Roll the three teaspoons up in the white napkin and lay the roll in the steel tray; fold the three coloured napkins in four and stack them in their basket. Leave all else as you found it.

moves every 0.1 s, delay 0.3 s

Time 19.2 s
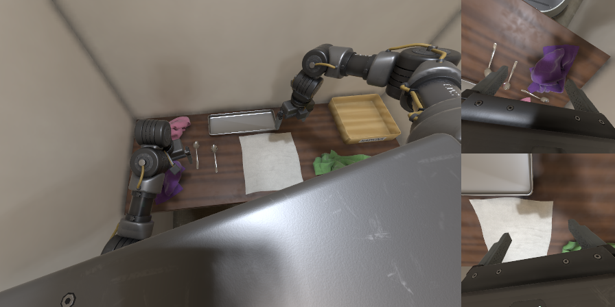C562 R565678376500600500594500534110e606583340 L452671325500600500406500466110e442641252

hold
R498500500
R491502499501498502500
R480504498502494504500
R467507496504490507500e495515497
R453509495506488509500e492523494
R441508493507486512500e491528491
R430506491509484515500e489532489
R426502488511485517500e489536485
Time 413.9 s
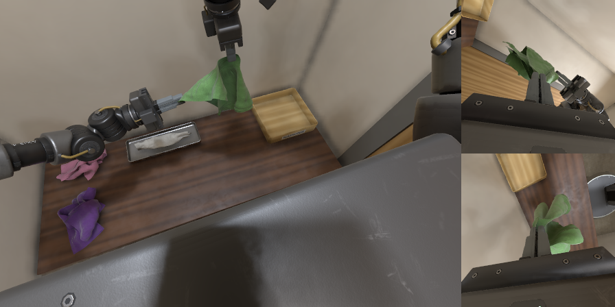C562 R504592363508598516514515402002e553497339 L468614353593497537488403521002e376580283

R501511498497508507500 L492493494513500515500e489476495
R500511499497508507500 L492494494513500515500e489478493
R499511498496509506500 L493494494514502514500e490481493
R500510498496510505500 L494493494513504514500e491480494
R500511498496511504500 L495493494513506513500
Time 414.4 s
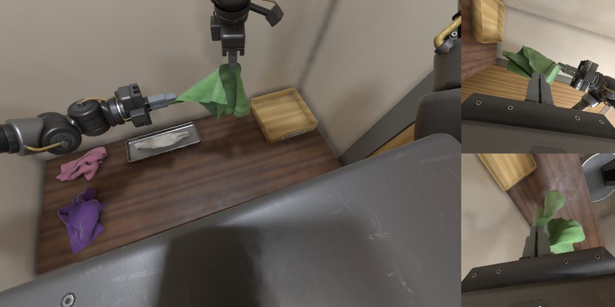C562 R504597363499599511500511401002e560502343 L464612351592511538512401501002e370566281

R499511497495511504500 L495493493513507513500e494480496
R498511497495511504500 L495493493513507514500e494481495
R498511497495512504500 L494493493513507514500e495479496
R498512497495512504500 L495493493513507513500e497479498
R497511497495512504500 L495492493513508513500e497482497
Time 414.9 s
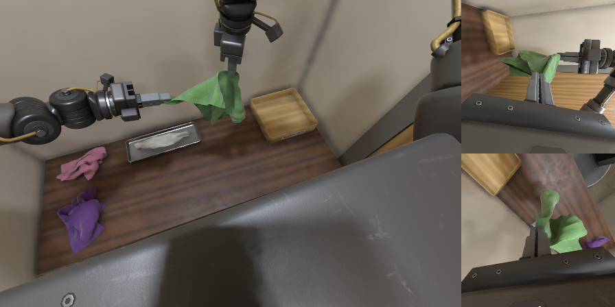C562 R503602362493600503481502402002e565509347 L462608348591524534533409476002e367557279

R497512497496512504500 L495493493512508514500
R497512497496512504500 L495493493512507513500
R497512496495512504500 L495492494513507513500
R497512496495512503500 L495492494513507513500e498483495
R497513496495512503500 L495493494513507514500e499482495
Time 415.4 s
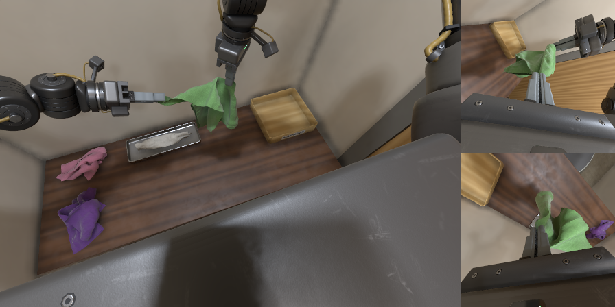C562 R502609360485599497461492408002e568516350 L459605344588538530548427451002e366546277

R496513496495512503500e505512504 L495494493512508514500e501480496
R496513496495513504500e506512504 L496493494512509513500e503478498
R495513496495514504500 L497492494513509512500
R495515495494516503500 L497493494513510511500e500487496
R493515494493517503500 L497493493512511510500e500490496
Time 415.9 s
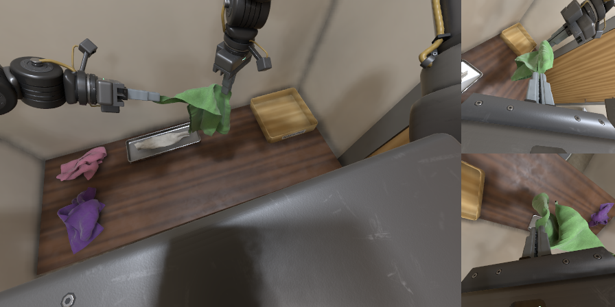C562 R499615357477597492444479420002e572523352 L457601342581551529554453430002e366537276

R491515493492517503500 L496493494512512510500e501487497
R489515493492517504500 L496492494512512510500
R489516493492517504504 L496492494512512510500
R489516492493517503500 L497493493512512510500
R491514493494514502500 L498494495510510508500
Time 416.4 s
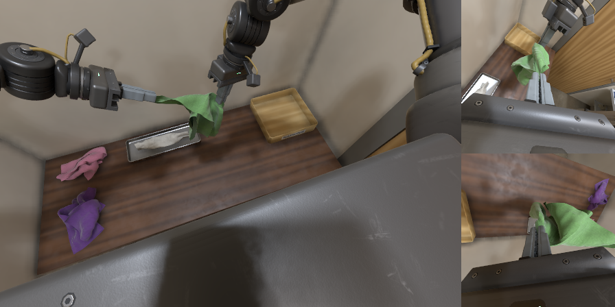C562 R494622354466593487427465441003e574533354 L456598339577559526545480413002e367530275

R494511495495511501500 L498495496507507506500
R498507498 L498497497503504504500
hold
L499497499500500500500
hold
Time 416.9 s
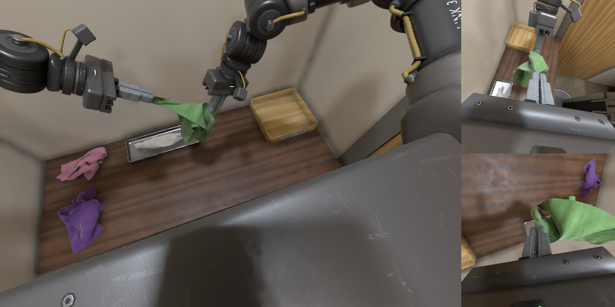C562 R488627351458589485419456461003e575541356 L456596337572565525533500405002e368524274

hold
hold
hold
hold
hold
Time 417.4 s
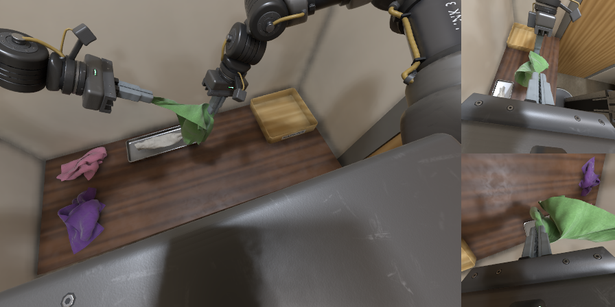C562 R488627351458589485419456461003e575541356 L456596337572564525533500406002e368524274

hold
hold
hold
hold
hold
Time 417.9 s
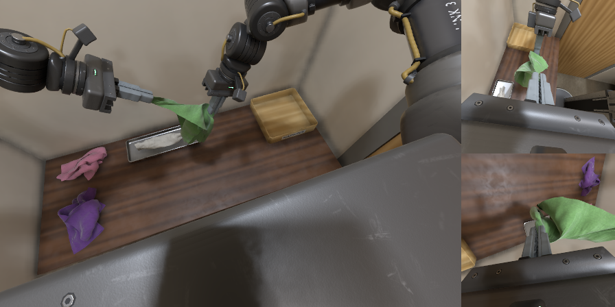C562 R488627351458589485419456461003e575541356 L456596337572564525533500406002e368524274

hold
R498501500500501498527
R492499498
R489497496
R489497496
R491496497501500500500
L500500500
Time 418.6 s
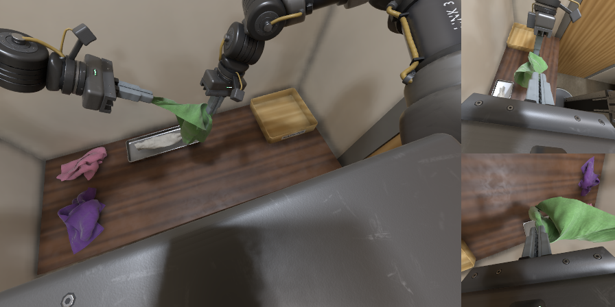C562 R486627350459590485419456462011e572540356 L455596337572565525533500406002e368524274

hold
hold
L501500500
hold
hold
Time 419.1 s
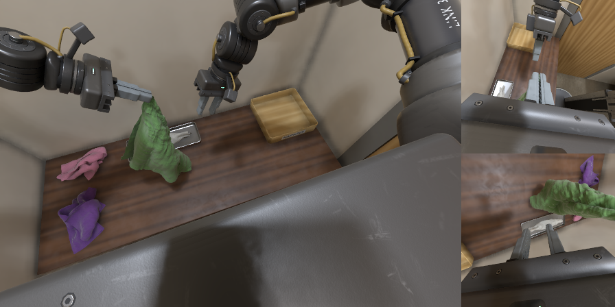C562 R484626349459590486418457462030e570540356 L455596337572564525533500406002e368524274

hold
hold
hold
hold
R501501500499501500504
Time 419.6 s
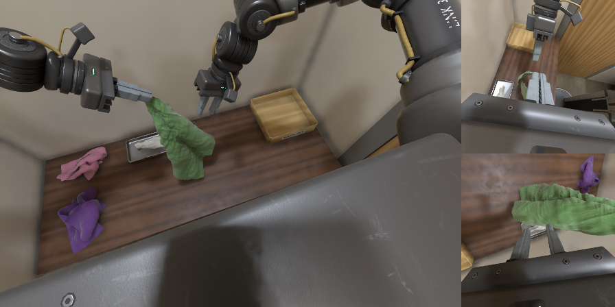C562 R484626349459590486418457461030e570540356 L455596337572564525533500406002e368524274

R503502501497502500500
R507504501494505500500
R512507502490508501500
R516511503486511502500
R517512503484512502500
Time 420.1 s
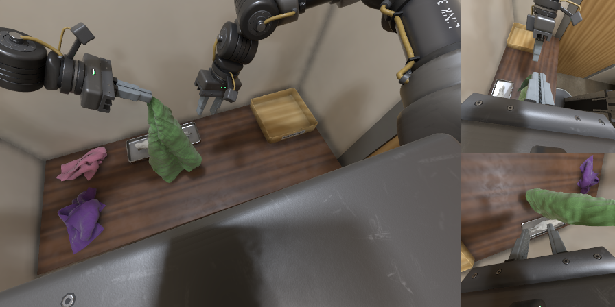C562 R484626349459590484418456464034e572541356 L455596337572564525533500406002e368524274

R515512502484512501500
R512512501485511501500
R510512500485511502500
R507513498485512502500
R505514498485512502500
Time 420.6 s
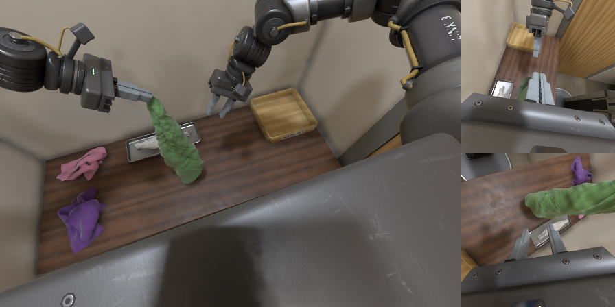C563 R491632350452583471415448493034e582551355 L455596337572564525533500406002e368524274

R502514497485512501500e508518496
R501514498484512501500
R499515497485512502500
R499516496485512502500
R499516495485512502500
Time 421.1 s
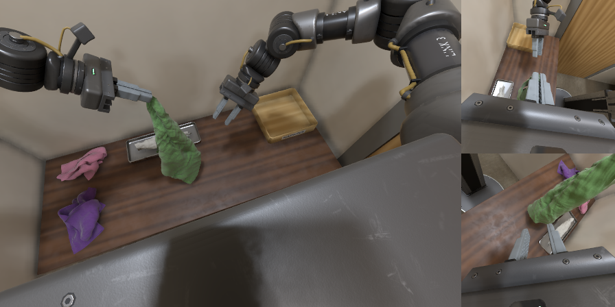C562 R494639350443572461418448524034e587561353 L455596337572564525533500406002e368524274

R500515495485512501500
R500516495485511501500
R499516495485511502500
R498518494484512502500
R498518495485512502500
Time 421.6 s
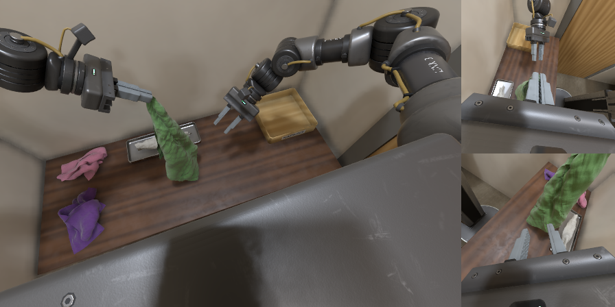C562 R494647348432560457427457554034e591574350 L455596337572564525533499406002e368524274

R498519495485512502500
R498519494485512502500
R498519493485512501500
R498520493485512501500
R497520494485512502500
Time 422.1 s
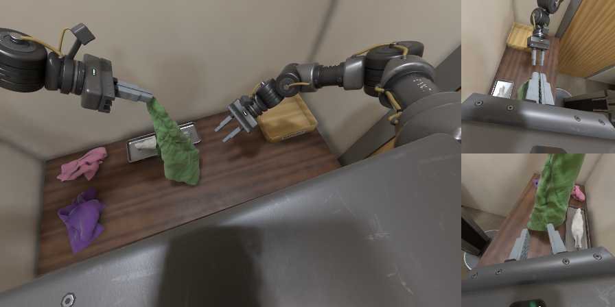C562 R493656345422545457442473577034e594589344 L455596337572564525533499406002e368524274

R496520493485512502500
R496517494488510501500
R497513495491507501500
R499506498495504501500
R500503499
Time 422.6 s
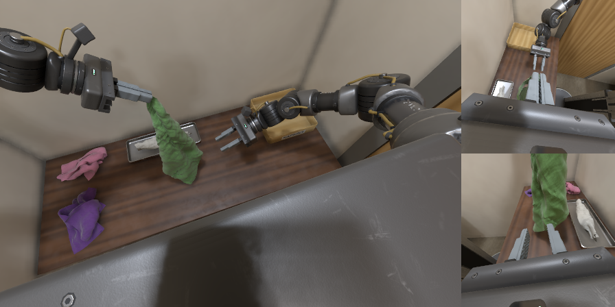C562 R491667341412532465462496592034e595602336 L455596337572564525533499406002e368524274

hold
hold
hold
hold
hold
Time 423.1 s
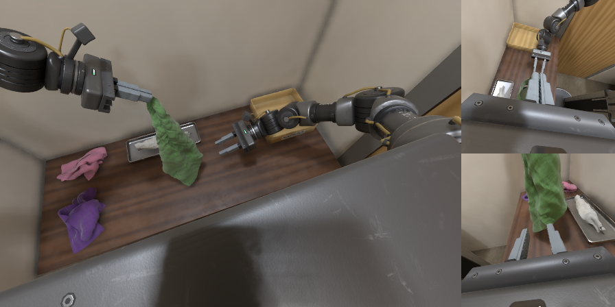C562 R491669341410529467465500594034e595605334 L455596337572564525533500406002e368524274

hold
hold
hold
hold
hold
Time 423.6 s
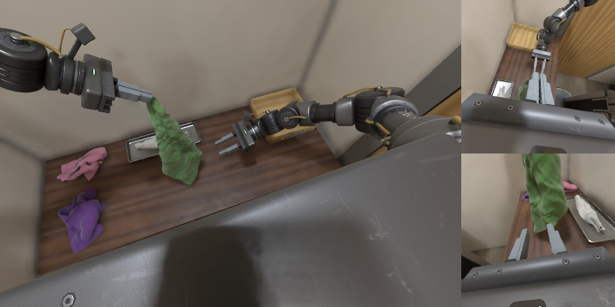C562 R491669341410529467465500594034e595605334 L455596337572564525533500406002e368524274

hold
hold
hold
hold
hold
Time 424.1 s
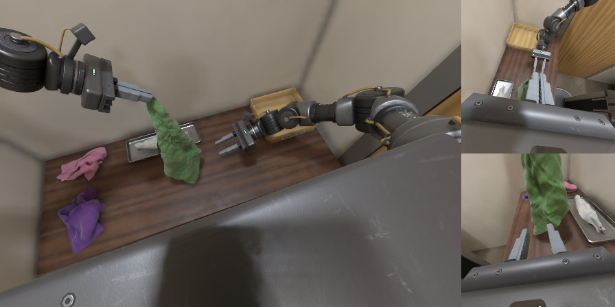C562 R491669341410529467465500594034e595605334 L455596337572564525533500406002e368524274

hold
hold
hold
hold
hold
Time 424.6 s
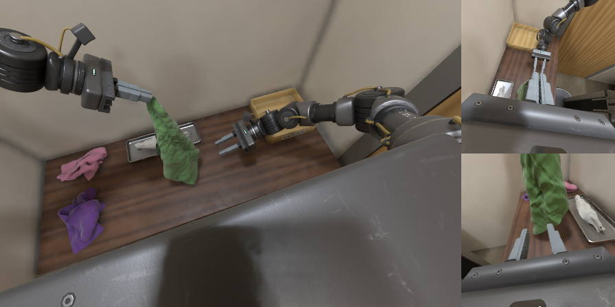C562 R491669341410529467465500594034e595605334 L455596337572564525533500406002e368524274

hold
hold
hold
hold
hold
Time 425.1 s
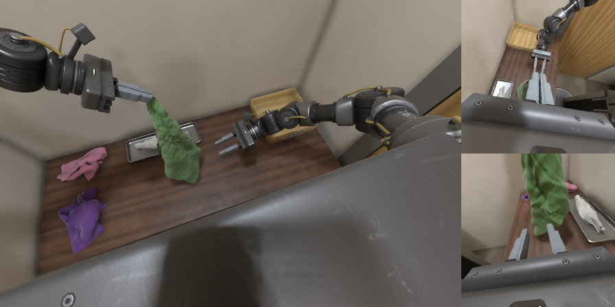C562 R491669341410529467465500594034e595605334 L455596337572564525533500406002e368524274

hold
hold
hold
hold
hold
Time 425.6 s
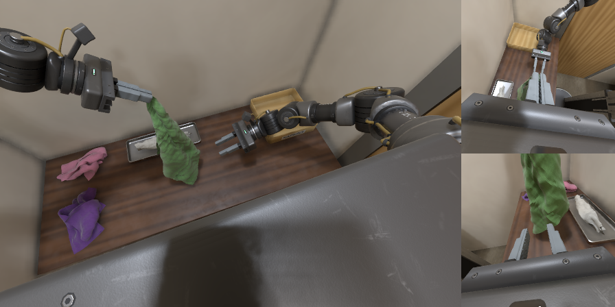C562 R491669341410529467465500594034e595605334 L455596337572564525533500406002e368524274

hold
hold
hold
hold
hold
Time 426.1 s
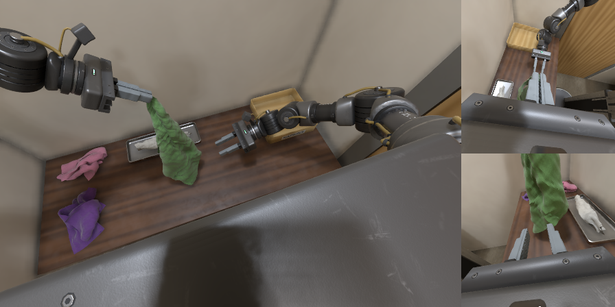C562 R491669341410529467465500594034e595605334 L455596337572564525533500406002e368524274

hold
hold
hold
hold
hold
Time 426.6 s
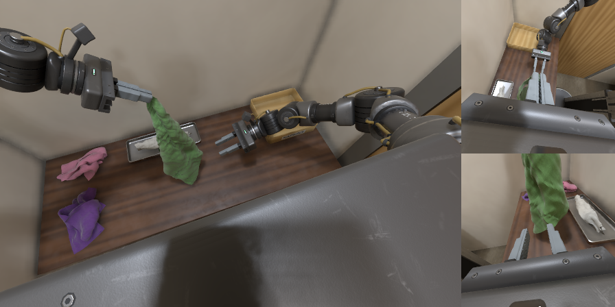C562 R491669341410529467465500594034e595605334 L455596337572564525533500406002e368524274

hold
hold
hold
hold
L500500500500497501500
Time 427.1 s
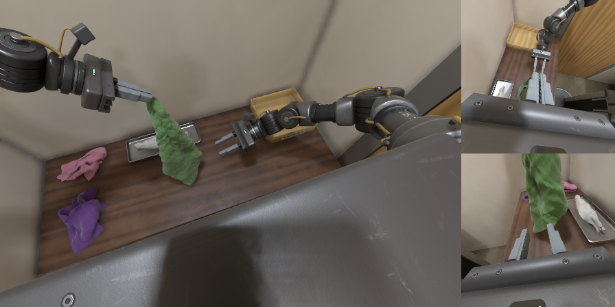C562 R491669341410529467465500594034e595605334 L455596337572564525533500406002e368524274

L500500500499492501500
L500500500499487502500
L500500500498483503500
L500500500498481503500
L500500500498480503500e509485502
L499500500498481504500
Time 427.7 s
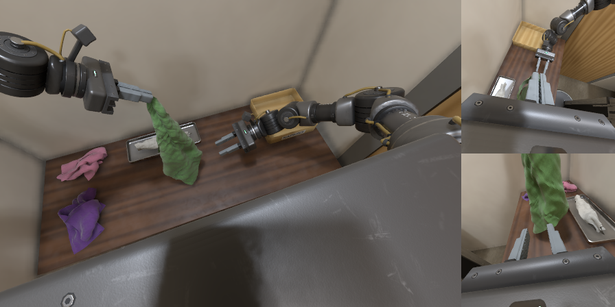C562 R491669341410529467465500594034e596605334 L455596337564567537551499414002e368522273

L499500500497481504500
L500500501497481503500
L500500501497481503500
L499500501497481503500
L499499501497481503500
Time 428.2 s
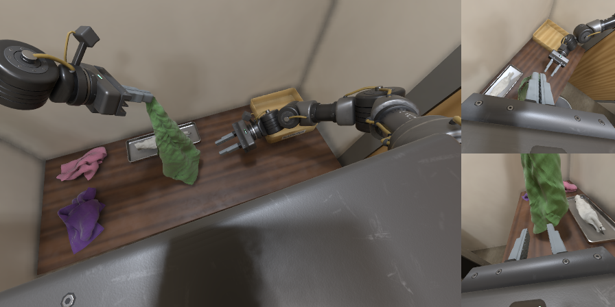C562 R491668341410529467465500594034e596604334 L455596337547572551575499433002e374514276

L499500501497481502500
L499500501496481501500e538475512
L499499501496481501500
L499499501496481501500
L499499501497480501500
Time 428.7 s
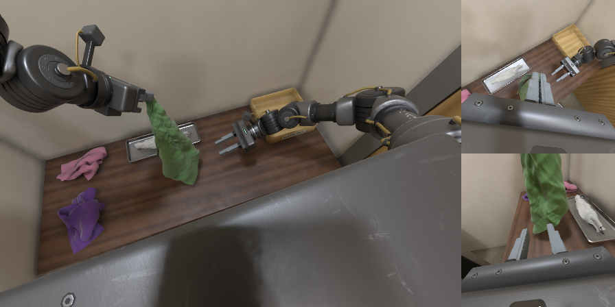C562 R491668341410529467465500594034e596604334 L454596338526576559592499462002e390503282

L498500501497480501500
L499499500496480502500
L499500499496481501500e544484504
L499499499496481500500
L499499500496481499500
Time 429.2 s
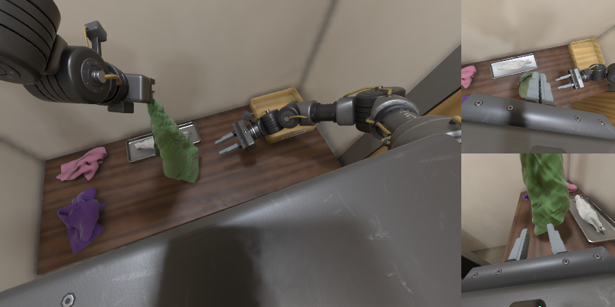C562 R491668341410529467465500594034e596604334 L454595338503581559600499495002e411493287

L499499500496481499500
L499500501497481499500
L499500501496480499500
L499500501496481499500
L499499500496481499500
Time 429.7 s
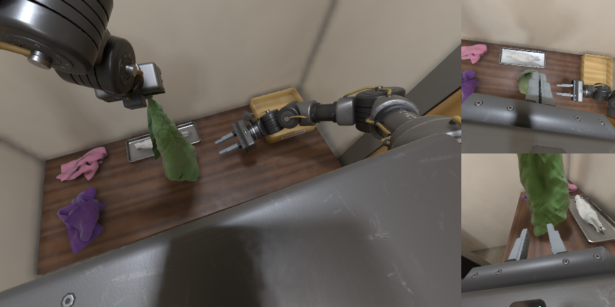C562 R491668341410529467465500594034e596604334 L453595338485584552596499528002e427489288

L499500500497481498500
L499500500497481498500
L498500501497481499500
L499499501498481499500e506510509
L499499501499481500500
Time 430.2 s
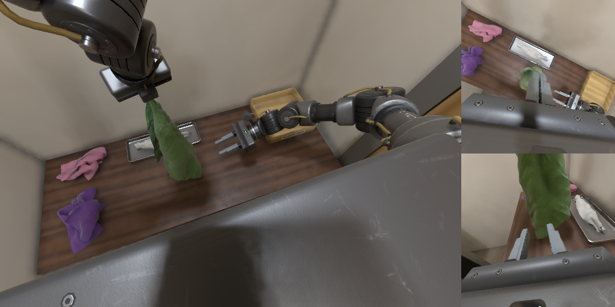C562 R491668341410529467465500594034e596604334 L453595339472588539581499559002e435490290

L498500501500480500500
L499499501500480500500
L499499500500481500500
L499500500500481500500
L499500500500481500500
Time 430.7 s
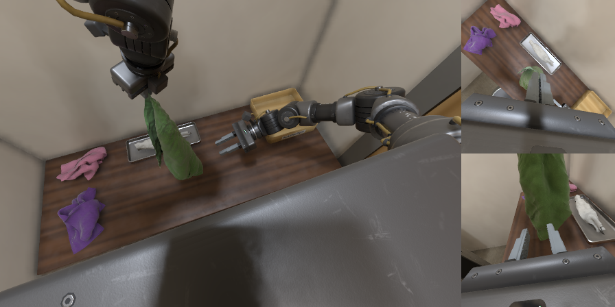C562 R491668341410529467465500594034e596604334 L452595339461589524553500585002e440494294

L499500500500481500500
L499500500500484500500
L499500500500489500500
L500499500500494500500
hold
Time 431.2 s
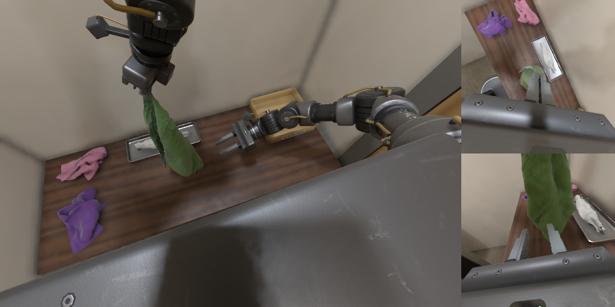C562 R491668341410529467465500594034e596605334 L452595339456589511524500597002e444499297

hold
L499500500
hold
hold
hold
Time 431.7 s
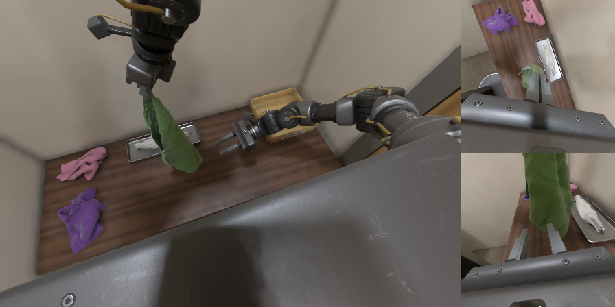C562 R491668341410529467465500594034e596605334 L452595339455589509521500598002e445499297

L499500500
hold
hold
hold
hold
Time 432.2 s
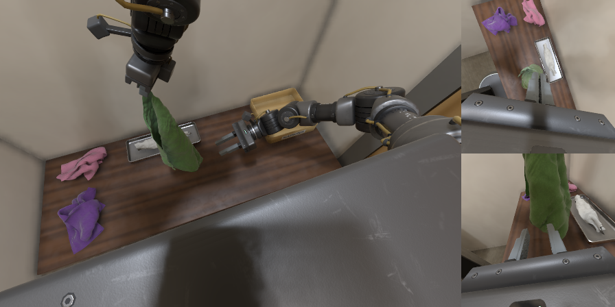C562 R491668341410529467465500594034e595604334 L452595340455589510521500598002e445499297

hold
hold
hold
hold
hold
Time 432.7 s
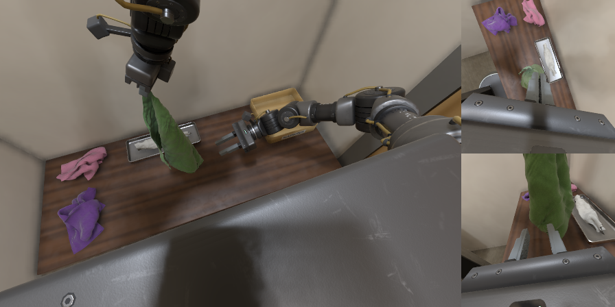C562 R491668341410529467465500594034e596604334 L452595340455589510521500598002e445499297

hold
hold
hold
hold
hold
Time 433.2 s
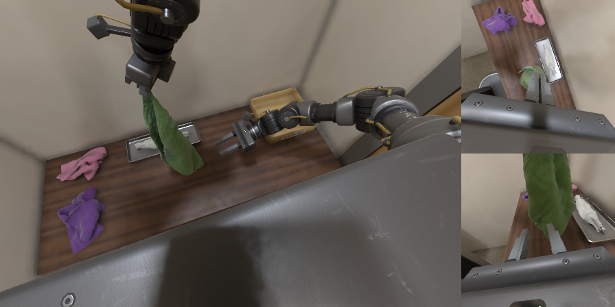C562 R491668341410529467465500594034e596604334 L452595340455589510521500598002e445499297

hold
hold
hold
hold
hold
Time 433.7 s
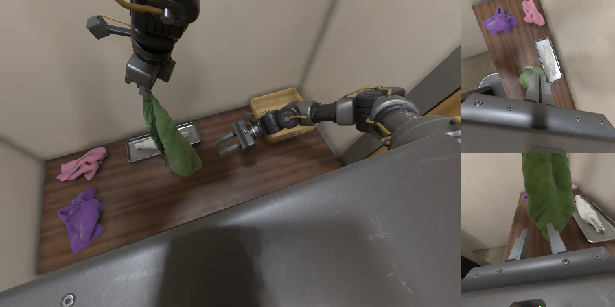C562 R491668341410529467465500594034e596604334 L452595340455589510521500598002e445499297

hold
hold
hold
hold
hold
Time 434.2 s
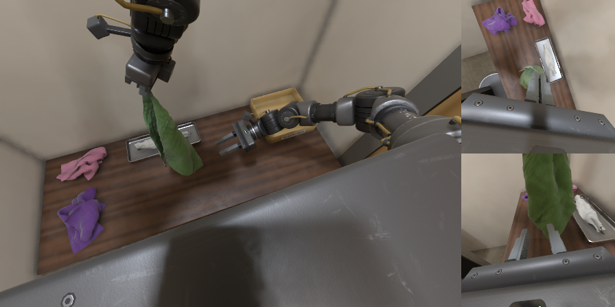C562 R491668341410529467465500594034e596604334 L452595340455589510521500598002e445499297

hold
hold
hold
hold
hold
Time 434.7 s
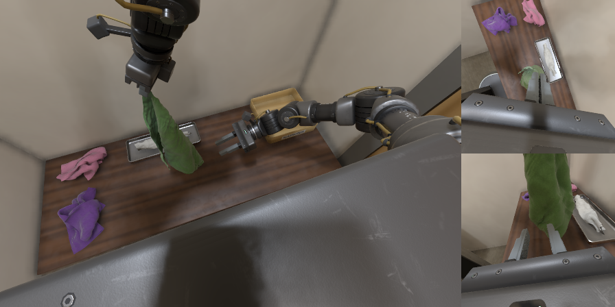C562 R491668341410529467465500594034e596604334 L452595340455589510521500598002e445499297

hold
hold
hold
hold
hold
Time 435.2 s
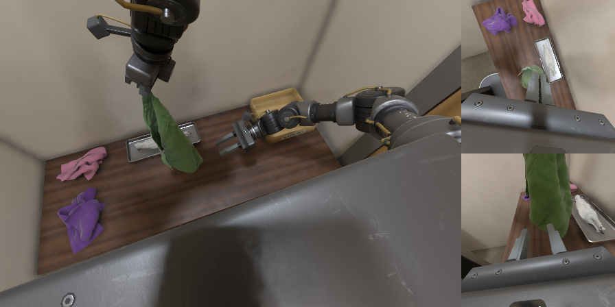C562 R491668341410529467465500594034e596604334 L452595340455589510521500598002e445499297

R498499495500502500493
R496498489500504500500
R493498482500507500500e512504491
R491496479501509500500e513506488
R490496476500510500500
R488496477500511500500
R485497479500511500500
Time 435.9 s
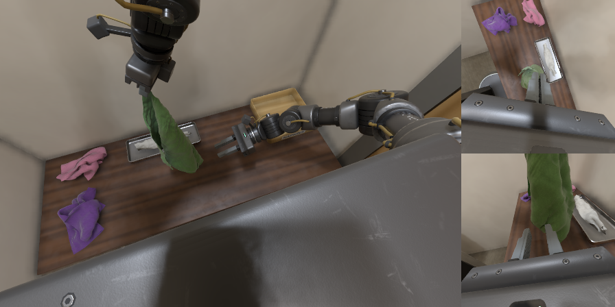C562 R489668336408530473472500596027e600606330 L452595340455589509521500598002e445499297

R483497481500512500500
R480497485500512500500
R477497488500513500500
R475497491500513500500
R474497491500513500500
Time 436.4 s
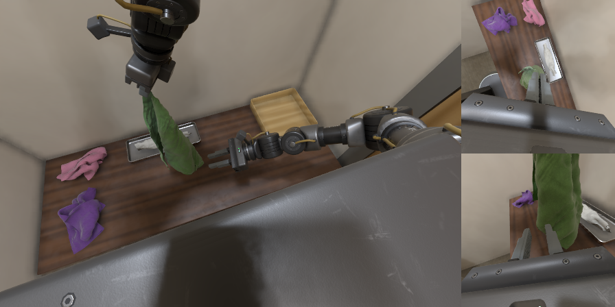C562 R482666325405530491491500600027e602614322 L452595340455589509521500598002e445500297

R474498492500512500500
R475498492501512500500e479521485
R475498493501512500500
R476499493500511500500
R480499494500508500500
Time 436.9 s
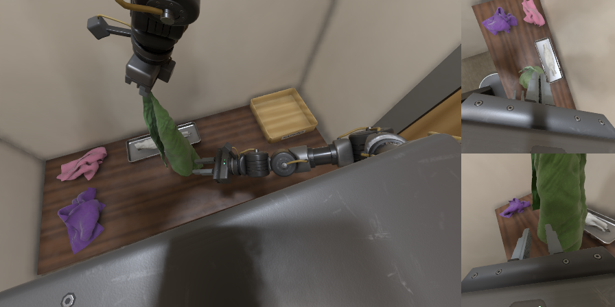C562 R469665321405530512513500599027e594625314 L452595340455589509521500598002e445500297

R485499496500506500500
R492500498
hold
R500500500
hold
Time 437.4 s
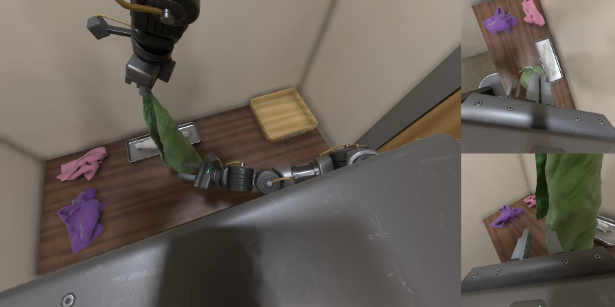C562 R459664318408530527528500596027e585633307 L452595340455589510521500598002e445499297

hold
hold
hold
hold
hold
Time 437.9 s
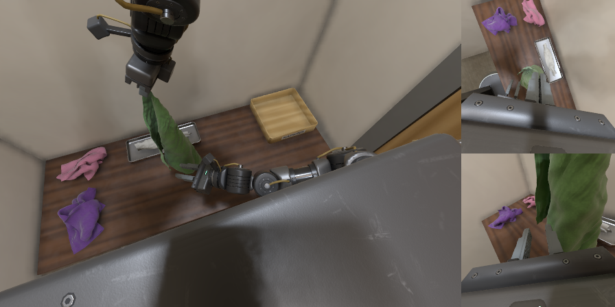C562 R459665318408530527528500596027e584633307 L452595340455589510521500598002e445499297

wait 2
R498500501
R495501502
R492501502
R490502502
R490503503500501500500
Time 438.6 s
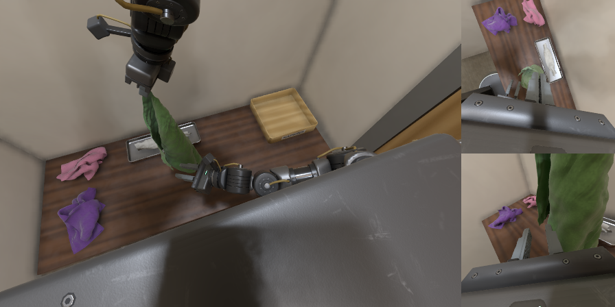C562 R458665318408530527528500596027e584633307 L452595340455589510521500598002e445499297

R490503503
R490502502
R490502503
R490503503500500501500
R490503503
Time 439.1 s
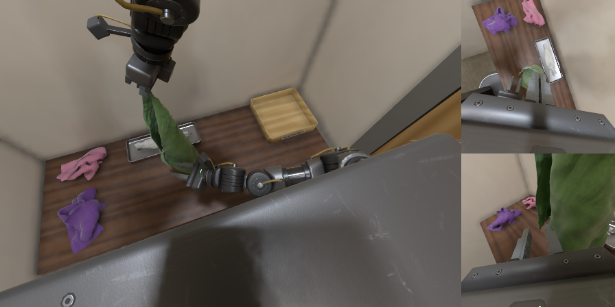C562 R453666320409530528529500596027e579634307 L452595340455589510521500598002e445499297

R492502502
R494501501
R497501501
hold
hold
